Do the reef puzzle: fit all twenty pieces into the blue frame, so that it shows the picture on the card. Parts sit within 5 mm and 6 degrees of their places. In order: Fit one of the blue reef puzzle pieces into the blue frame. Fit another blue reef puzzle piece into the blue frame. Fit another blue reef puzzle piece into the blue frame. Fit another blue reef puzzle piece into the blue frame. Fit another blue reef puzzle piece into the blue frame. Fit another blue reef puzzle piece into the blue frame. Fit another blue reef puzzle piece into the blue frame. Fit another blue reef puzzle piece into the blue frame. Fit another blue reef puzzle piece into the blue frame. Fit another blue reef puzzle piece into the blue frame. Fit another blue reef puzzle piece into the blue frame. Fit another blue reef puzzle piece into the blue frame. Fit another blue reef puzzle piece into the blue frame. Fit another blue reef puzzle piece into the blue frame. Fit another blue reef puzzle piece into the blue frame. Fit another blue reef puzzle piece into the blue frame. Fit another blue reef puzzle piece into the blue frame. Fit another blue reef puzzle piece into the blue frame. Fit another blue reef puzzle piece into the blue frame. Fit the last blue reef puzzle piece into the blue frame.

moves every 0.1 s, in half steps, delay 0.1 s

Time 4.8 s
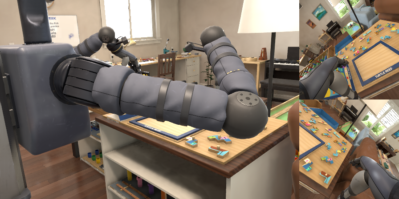C515 R560556461500600500573500569096t515488623i521606624m504606625r487607622l472604602e541542371 L473549554500600500427500432096t515512623i521394624m504394625r487393622l472396602e385537557

hold
R500496500 L500496500
R500484500e500484500 L500484500e500484500
R500468500e500468500 L500468500e500468500
R499456498e500458500 L500456500e500458500
R497448499e501454504 L497448499e503454501
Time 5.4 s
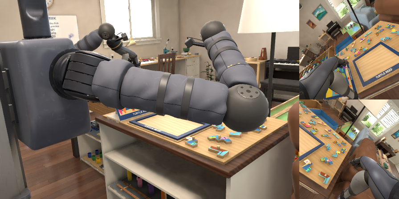C515 R560549461500600500573500569096t515488623i521606624m504606625r487607622l472604602e542536371 L473543554500600500427500432096t515512623i521394624m504394625r487393622l472396602e385531557

R498452501e501456504 L499452498e503456501
R500460500e501462502 L500460500e500460500
R500462500e500464500 L501462502e500464500
R500462500e500462500 L500462500e500462500
R500462500e500462500 L499464498e500462500
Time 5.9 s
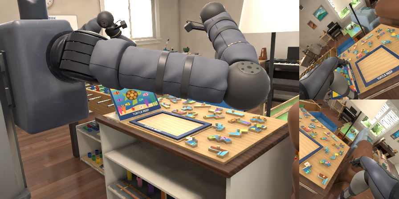C515 R560538461500600500573500569096t515488623i521606624m504606625r487607622l472604602e542527371 L473532554500600500427500432096t515512623i521394624m504394625r487393622l472396602e386522557

R500466500e499464498 L497464499e498464501
R500466500e499464498 L500464500e500466500
R500464500e500462500 L500464500e500464500
R500468500e499466498 L500468500e497466499
R500480500e499472496 L500480500e496472500
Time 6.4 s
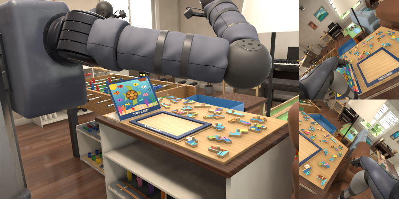C515 R560529461500600500573500569096t515488623i521606624m504606625r487607622l472604602e542517371 L473523554500600500427500432096t515512623i521394624m504394625r487393622l472396602e386512557

hold
hold
hold
hold
hold
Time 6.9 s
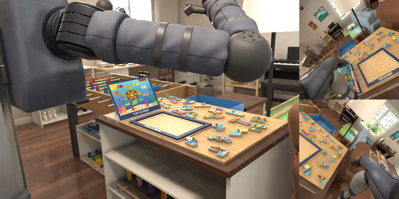C515 R560527461500600500573500569096t515488623i521606624m504606625r487607622l472604602e542514371 L473521554500600500427500432096t515512623i521394624m504394625r487393622l472396602e385508557

B501500502
B503500508
B506500518
B510500529
L498502505 B514500538
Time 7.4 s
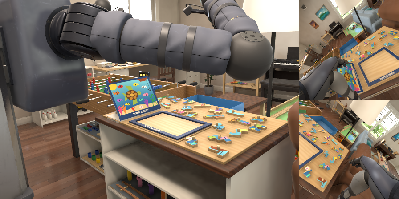C515 R560527467500600500570500571096t515488623i521606624m504606625r487607622l472604602e544514375 L470521557500600500430500429096t515512623i521394624m504394625r487393622l472396602e383508557

R498500507 B517501547
B519501555
L497500503 B521501561
B524501566
B526502572
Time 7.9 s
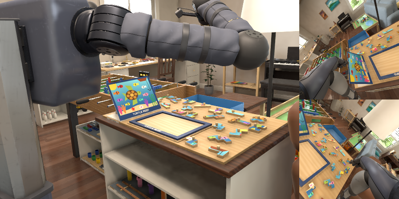C515 R554527503500600500555500584096t515488623i521606624m504606625r487607622l472604602e556514407 L448521574500600500445500417096t515512623i521394624m504394625r487393622l472396602e364508556

R499500503 B528502577
B528502579
B529502579
B529502580
B528502579
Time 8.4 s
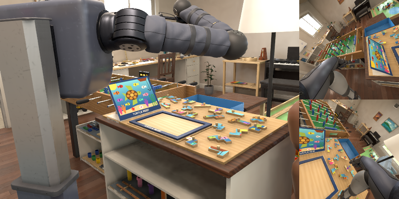C515 R534527553500600500528500596096t515488623i521606624m504606625r487607622l472604602e564514461 L412521590500600500472500404096t515512623i521394624m504394625r487393622l472396602e337508548

B527502577
B526502573
B525502568
B523502562
B520502555
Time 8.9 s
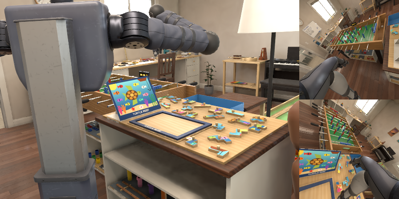C515 R498527596500600500498500600096t515488623i521606624m504606625r487607622l472604602e553514522 L371521594500600500502500400096t515512623i521394624m504394625r487393622l472396602e310508530

B517501546
B514501537
R505498496 L503498497 B511501529
L504498499 B507501521
L504498499 B503501510
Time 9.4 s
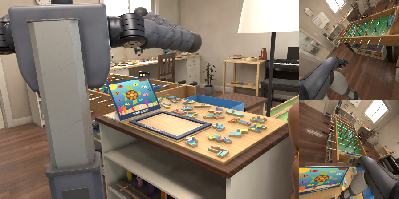C515 R479527611500600500485500599096t515488623i521606624m504606625r487607622l472604602e543514545 L353521592500600500515500401096t515512623i521394624m504394625r487393622l472396602e301508521

R503500497 L504498499
hold
hold
hold
hold
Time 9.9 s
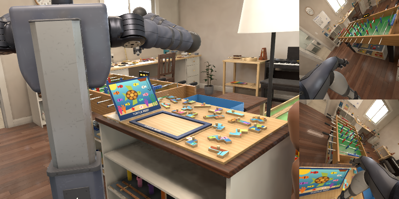C515 R479527611500600500484500599096t515488623i521606624m504606625r487607622l472604602e543514545 L353521592500600500515500401096t515512623i521394624m504394625r487393622l472396602e301508521

B500500500
Rr500498500
Ri501500500m501500500r500475500l501490505
Ri502500500m502500500r501445484l504460505
Ri502500500r502441458l507438483
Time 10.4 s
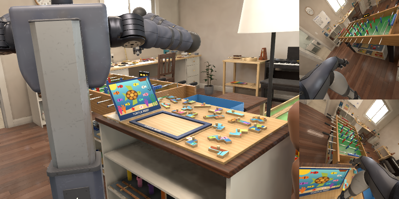C515 R479527611500600500484500599096t515488623i522605624m505606625r488577620l473589609e543514545 L353521592500600500515500401096t515512623i521394624m504394625r487393622l472396602e301508521

Rr502463446l506449456
Rr501488463l503477457
Rl500498474
Rr500501497l500500494
R506502498500502500500t500505501i500492501m500495500r501500498l500500496
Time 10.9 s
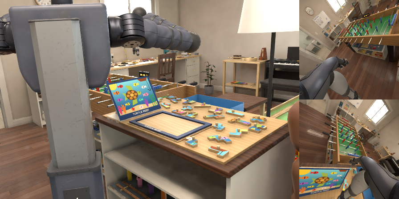C515 R479527611500600500484500599096t515488623i523606624m506606625r490540567l478539562e543514545 L353521592500600500515500401096t515512623i521394624m504394625r487393622l472396602e301508521

R528508489500512500500t500512501i500485501m500488500
R554514479500524500500t500512501i501486501m500488500
R576520468500532500500t500513500i501489500m500488500
R591526462500538500500t500512500i500489500m500488500
R596528460500542500500t500513500i500489500m500488500
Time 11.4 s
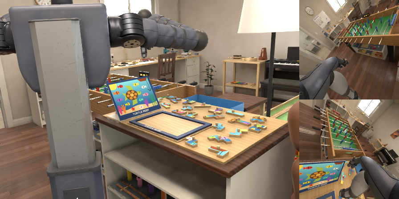C515 R495532605500600500508500600067t515505624i524585626m506589625r491540566l478539560e553510532 L353521592500600500515500401096t515512623i521394624m504394625r487393622l472396602e301508521

R597530462500542500500t500513500i500489500m500488500
R595532463500542500500t500511500i500488500m501488500
R594532461499542498500t500510500i500487500m501488500
R594534461499540498500t500509500i500489500m500488500
R595536463500540500500t500509500m500495500
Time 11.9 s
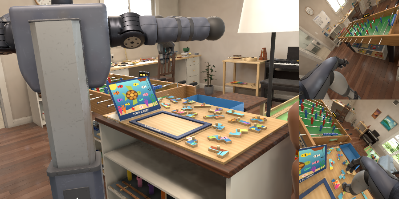C515 R518540595500600500542500591034t515521624i524568626m507572625r491540566l478539560e561500514 L353521592500600500515500401096t515512623i521394624m504394625r487393622l472396602e301508521

R595536463500542500500t500503500m500494500
R595536463500542500500t500504500
R595538463500540500500t500502499i500498499m500498499
R595538463499540498500t500509498i499496498m500497498r500501499l501501499
R595538463499540498500t500502500i500499500m500498500r499500500l501501500
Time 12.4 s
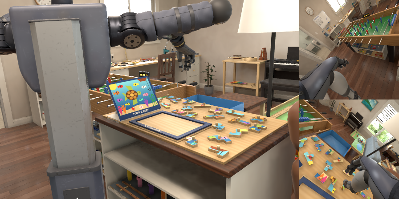C515 R547551584500600500576500565018t515530624i524562625m507564624r491540565l479539559e562483496 L353521592500600500515500401096t515512623i521394624m504394625r487393622l472396602e301508521

R593540464500540500500t500505499i500498500m500496500r500500499l500501499e497486482
R593542464500540500500t501508498i500496499m499495499r500500497l500500497e499494486
R593542464500542500500t500498501i500502501m500502501r500500501l500500501
R592544462499542498500i500504501l500500501
R591544462499540498500m500504501r500500502
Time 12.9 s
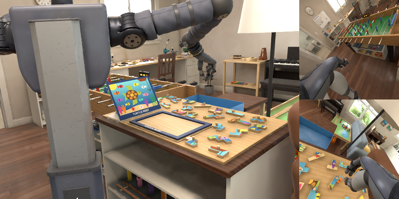C515 R572563574500600500595500531015t515533624i524562625m506562625r490540565l479539559e561480493 L353521592500600500515500401096t515512623i521394624m504394625r487393622l472396602e301508521

R591544464500538500500m500501500
R591546464500540500500
R589548465500540500500
R589550465499540498500
R589550465499538498500
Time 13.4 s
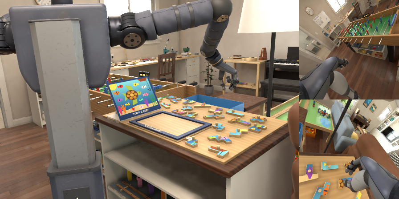C515 R597576564500600500600500494018t515530625i524564626m506564625r490540566l478540559e562484497 L353521592500600500515500401096t515512623i521394624m504394625r487393622l472396602e301508521

R589552465500538500500
R589556463500538500500
R585560465499536498500
R578564469499534498500
R565566474499530498500
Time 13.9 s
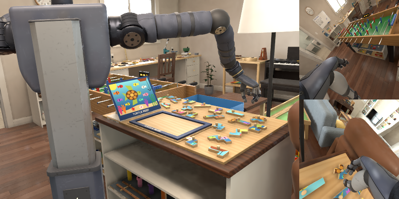C515 R621592554499600500592500461018t515530625i524564626m506564625r490540566l478540559e562498507 L353521592500600500515500401096t515512623i521394624m504394625r487393622l472396602e301508521

R545564483499520498500
R524554491499510498500
R509530496
hold
hold
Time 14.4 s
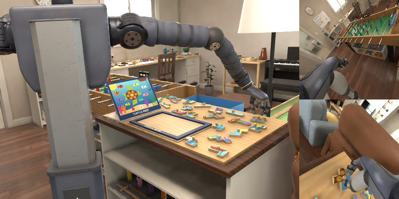C515 R627603552500600500588500452018t515530625i524564626m506564625r490540566l478540559e560510514 L353521592500600500515500401096t515512623i521394624m504394625r487393622l472396602e301508521

hold
R498514501
R498528501t500505500i500495500m500496500
R498528501501500502500t500506500m500495500
R500518500t500506500i500494500m500495500
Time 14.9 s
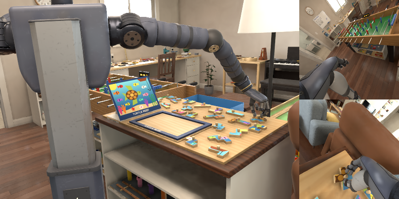C515 R627607552500600500588500452012t515534625i524560626m506560625r490540566l478540559e559513515 L353521592500600500515500401096t515512623i521394624m504394625r487393622l472396602e301508521

Rt500505500i500494500m500495500
Rt500505500i500494500m500495500
Rt500501500i500499500m500494500
Rt500504499i499498499m500499499
R498496501t500505498r500500499l501500499
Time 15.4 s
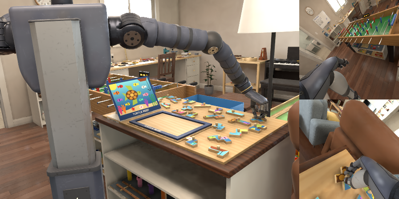C515 R627608552500600500588500452005t515535625i524556626m506555626r490540566l478540559e559514516 L353521592500600500515500401096t515512623i521394624m504394625r487393622l472396602e301508521

R500470500r500501498
R494442500l500500498
R461436498500494500500
R421448496500488500500
R395470496500484500500
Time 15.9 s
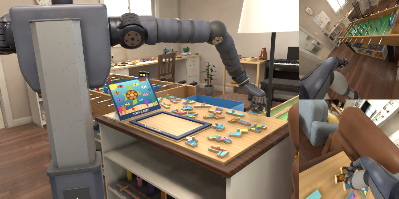C515 R619596552500600500590500456005t515537625i524557626m506557626r490541564l478540557e562499508 L353521592500600500515500401096t515512623i521394624m504394625r487393622l472396602e301508521

R383490498500482500500
R382502499501482502500
R382502501501482502500e501480480
R382502499500482500500
R381502497498482501500
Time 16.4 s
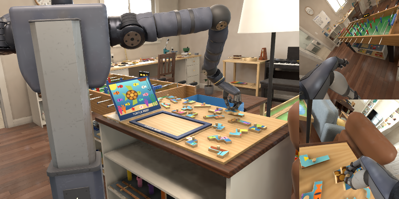C515 R587595552501600501596499472005t515537625i524557626m506557626r490541564l478540557e563490501 L353521592500600500515500401096t515512623i521394624m504394625r487393622l472396602e301508521

R383500497499482503500
R383500498501482502500
R383502498500482500500
R382502499498482501500
R382502499499482503500
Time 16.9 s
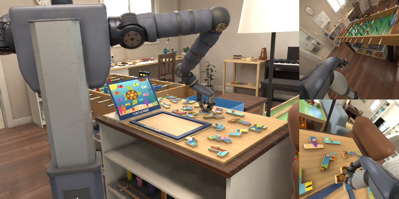C515 R558595551501600500599499487005t515537625i524557626m506557626r490541564l478540557e563492503 L353521592500600500515500401096t515512623i521394624m504394625r487393622l472396602e301508521

R383500498501482502500t501503499i500497499m500498499r500500499
R383500498500482500500
R385502498498484501500
R394508498498484501500
R409514499500486500500e476568548
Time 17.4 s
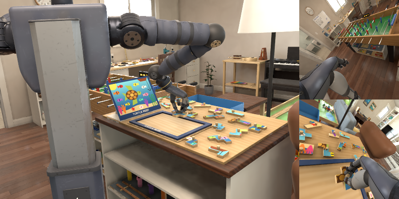C515 R524595551500600500600500505005t515536625i524556626m507557625r490541563l478540557e560511515 L353521592500600500515500401096t515512623i521394624m504394625r487393622l472396602e301508521

R442526499501492502500
R475534501501496502500
R493528498
hold
hold
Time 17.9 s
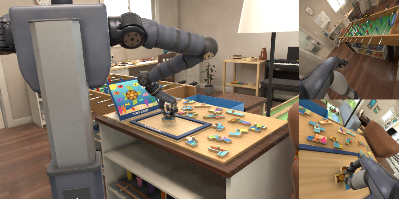C515 R516601551500600500600500509005t515536625i524556626m507557625r490541563l478540557e556519520 L353521592500600500515500401096t515512623i521394624m504394625r487393622l472396602e301508521

hold
hold
R501502497503504497500
R500508496507508495500
R501510497
R502510499
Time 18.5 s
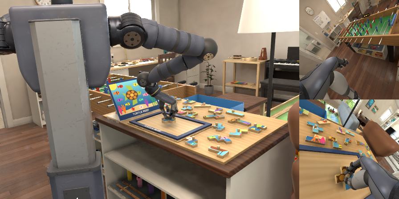C515 R516602551502600503600498505005t515536625i524556626m507557625r490541563l478540557e555521521 L353521592500600500515500401096t515512623i521394624m504394625r487393622l472396602e301508521

R500512500
R499512498
R499510498
R500510500
R500508500
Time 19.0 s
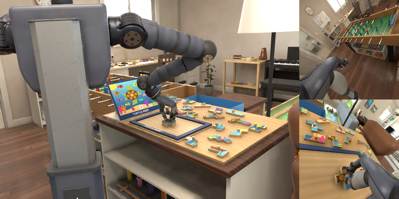C515 R516605550502600503600498505005t515536625i524556626m507557625r490541563l478540557e555522521 L353521592500600500515500401096t515512623i521394624m504394625r487393622l472396602e301508521

R500506500
R500504500
hold
hold
Rt501503499i499498499
R500498500t500501500i500499500m500499500
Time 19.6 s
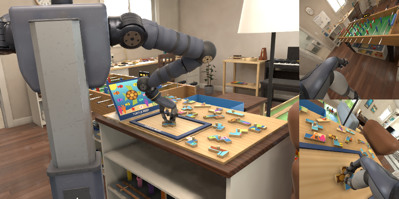C515 R516606550502600503600498505005t515536625i524556626m507557625r490541563l478540557e554523521 L353521592500600500515500401096t515512623i521394624m504394625r487393622l472396602e301508521

R500496500t500499500i500501500m500501500
R500494500t500498500i500502500m500503500
R500484500t500497500i500504500m500504500
R504474499500502500500t500496500i500505500m500505500
R526468494500504500500t500495500i500506500m500504500r500500501l500500501
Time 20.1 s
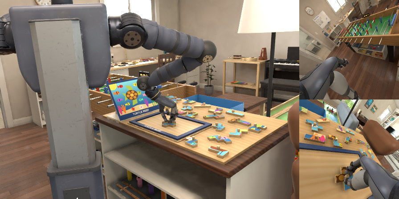C515 R516605550502600503600498505010t515534625i524558626m507560625r490541563l478540557e555522521 L353521592500600500515500401096t515512623i521394624m504394625r487393622l472396602e301508521

R553468488500506500500t500497500r500500502l500500502
R584478480500510500500i500502500
R606492474498512501500r500500502
R616498472498512501500r500499501
R616498472498512501500
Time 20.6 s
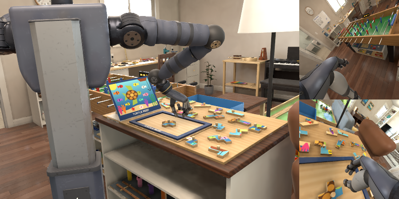C515 R536599546502600502600498497019t515530625i524564626m507563625r490541565l478539559e562501508 L353521592500600500515500401096t515512623i521394624m504394625r487393622l472396602e301508521

R614498473500514500500
R614498473500514500500l501500501
R614498473498512501500
R616500472498512501500
R616500472500512500500e496472480
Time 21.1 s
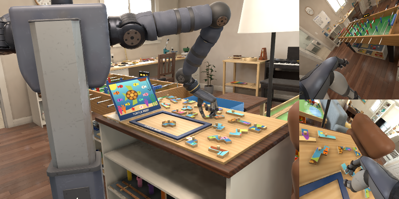C515 R567598538501600501599499485019t515530625i524564626m507563625r490540566l479539560e562485500 L353521592500600500515500401096t515512623i521394624m504394625r487393622l472396602e301508521

R614498473500512500500e498482484
R614498473498514501500
R614500473498514501500
R608502473500512500500
R598506477500510500500
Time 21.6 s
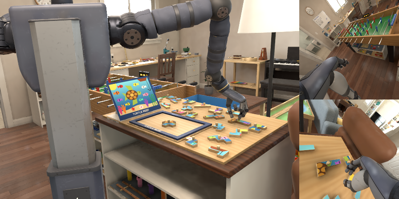C515 R599599530500600500596500473019t515530625i524564626m507563625r490540566l479539560e562482498 L353521592500600500515500401096t515512623i521394624m504394625r487393622l472396602e301508521

R576518481500508500500
R549528487500506500500
R522522496
hold
R499498498499500498500
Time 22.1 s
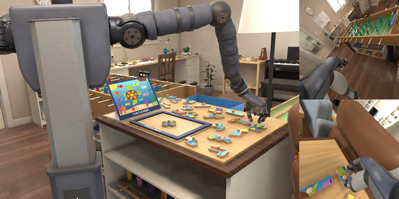C515 R613603527499600500595501468019t515530625i524564626m507563625r490540566l479539560e562488501 L353521592500600500515500401096t515512623i521394624m504394625r487393622l472396602e301508521

hold
R500500500
R498512501
R496522500t500505500i500494500m500495500
R497522499t500506500
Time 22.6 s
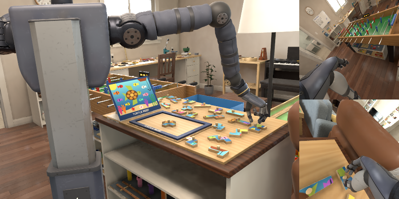C515 R613605527500600500595500468019t515530625i524564626m507563625r490540566l479539560e562489502 L353521592500600500515500401096t515512623i521394624m504394625r487393622l472396602e301508521

R500516500t500506500i499493500m500494500
Rt500506500i499493500m500494500
Rt500506500i500493500m500494500
Rt500501500i500498499m500497500
Rt501504498i499496498m500499499l500500499
